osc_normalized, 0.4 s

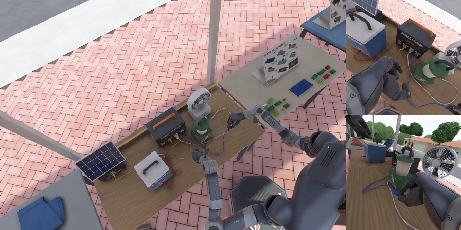R 545 -131 118, 5 55 -83, 82 45 35, 0, tips 16 36 125, 16 55 127, 6 45 63, -10 43 56, -22 42 51. L 558 171 244, 17 -70 -69, -76 -54 37, 18, tips 17 -23 107, 17 -68 108, 6 -43 74, -10 -40 66, -21 -39 59. Base. Camera 308 483 1426, 42 -27 -87, -71 -69 -13

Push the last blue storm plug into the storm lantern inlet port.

[0.011, 0.338, 0.095, 0.073, -0.209, 0.358, 0.99, 0.000, 0.000, 0.000, 0.001, 0.006, 0.001, 0.000, 0.000, 0.000, 0.000, 0.000, 0.000, 0.000, 0.000, 0.000, -0.072, -0.419, -0.268, -0.291, 0.280, 0.088, 0.67, 0.000, -0.012, 0.001, -0.002, -0.007, 0.002, 0.000, 0.000, 0.000, 0.000, 0.000, 0.000, 0.000, 0.000, 0.000, 0.000, 0.000, 0.000]
